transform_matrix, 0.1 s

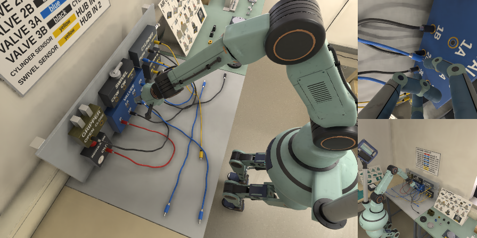R 612 6 101, 54 -19 -82, 77 -27 57, 31, tips 0 28 103, 18 11 147, -18 10 147. Base. Camera 312 435 787, 17 -49 -86, -94 -34 1
matrix: 0.329 0.775 0.540 0.612 0.944 -0.269 -0.190 0.006 -0.002 0.573 -0.820 0.101; gripper: 0.031; thumb: 0.000 0.028 0.103; index: 0.018 0.011 0.147; middle: -0.018 0.010 0.147
base: 0.000 0.000 0.000

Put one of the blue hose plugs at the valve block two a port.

matrix: 0.329 0.774 0.540 0.612 0.944 -0.269 -0.190 0.005 -0.002 0.573 -0.820 0.094
